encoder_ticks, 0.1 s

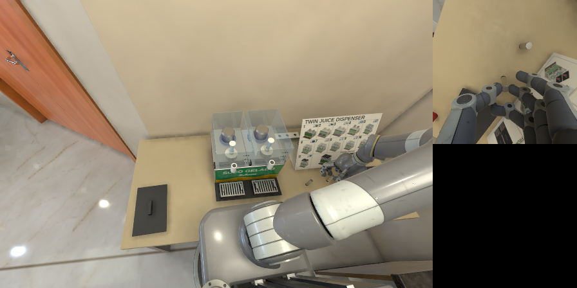R joints 86 50 26 102 -40 40 -81, 297 -495 95, 5 2 -100, 89 45 5, 11, tips 0 -17 176, 30 31 178, 0 17 177, -30 -16 152. Torso joints 823. Base. Camera 11 146 921, 56 -8 -82, -15 -99 0
3024,2617,2338,3207,1594,2508,1129,11,0,-17,176,30,31,178,0,17,177,-30,-16,152,823,0,0,2048

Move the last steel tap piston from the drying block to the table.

3036,2629,2344,3205,1599,2497,1122,0,0,-7,172,30,31,178,0,6,173,-30,-16,152,823,0,0,2048
